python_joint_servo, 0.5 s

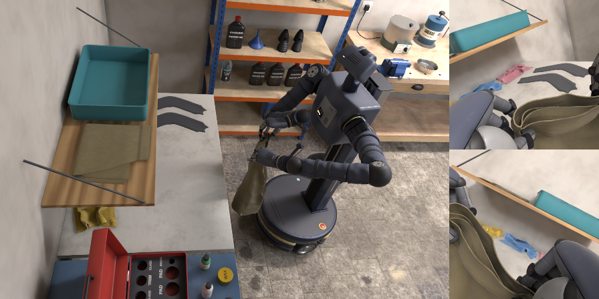R joints 36 1 -64 131 -33 -110 60, 447 30 1003, 55 13 -82, 83 -19 53, 0, tips 16 35 125, 22 50 126, 3 47 126, -12 47 122, -27 49 109. L joints 130 58 -144 114 -11 16 129, 506 151 1008, 0 -49 -87, -72 60 -34, 0, tips 23 -55 118, 21 -71 125, 5 -41 122, -12 -55 122, -27 -87 110. Torso joints 655. Base. Camera 1114 1092 2204, -28 -62 -73, -95 28 13
right.servo_j([0.623, 0.026, -1.113, 2.290, -0.568, -1.925, 1.053])
right.gripper.move(0.000)
right.move_thumb(0.016, 0.035, 0.125)
right.move_index(0.022, 0.050, 0.126)
right.move_middle(0.003, 0.047, 0.126)
right.move_ring(-0.012, 0.047, 0.122)
right.move_little(-0.027, 0.049, 0.109)
left.servo_j([2.269, 1.020, -2.515, 1.991, -0.197, 0.272, 2.259])
left.gripper.move(0.000)
left.move_thumb(0.023, -0.055, 0.118)
left.move_index(0.021, -0.071, 0.125)
left.move_middle(0.005, -0.041, 0.122)
left.move_ring(-0.012, -0.055, 0.122)
left.move_little(-0.027, -0.087, 0.110)
torso.move(0.655)
base.move(0.000, 0.000, 0.000)

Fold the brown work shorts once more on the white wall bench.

right.servo_j([0.623, 0.026, -1.113, 2.291, -0.568, -1.925, 1.053])
right.move_thumb(0.016, 0.055, 0.118)
right.move_index(0.020, 0.038, 0.121)
right.move_middle(0.004, 0.042, 0.123)
left.servo_j([2.266, 1.021, -2.513, 1.990, -0.197, 0.272, 2.258])
left.move_thumb(0.019, -0.070, 0.109)
left.move_index(0.021, -0.059, 0.121)
left.move_middle(0.005, -0.036, 0.119)
left.move_little(-0.028, -0.088, 0.110)
